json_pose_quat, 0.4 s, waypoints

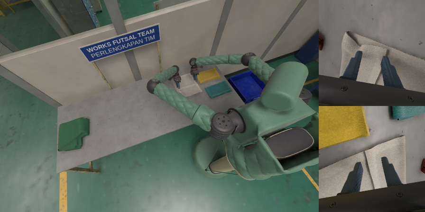R 774 -6 859, -52 0 -86, -86 0 52, 38. L 758 214 859, -51 0 -86, 86 0 -51, 38. Base. Camera -75 601 2160, 46 -7 -88, -33 -94 -9
{"right": {"position": [0.774, -0.006, 0.859], "rotation": [0.190, 0.682, -0.680, -0.190], "gripper": 0.038}, "left": {"position": [0.758, 0.214, 0.859], "rotation": [0.188, -0.682, -0.682, 0.187], "gripper": 0.038}, "base": [0.000, 0.000, 0.000]}

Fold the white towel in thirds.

{"right": {"position": [0.871, -0.007, 0.865], "rotation": [0.067, 0.702, -0.706, -0.068]}, "left": {"position": [0.722, 0.171, 0.854], "rotation": [0.058, -0.705, -0.704, 0.061], "gripper": 0.000}}
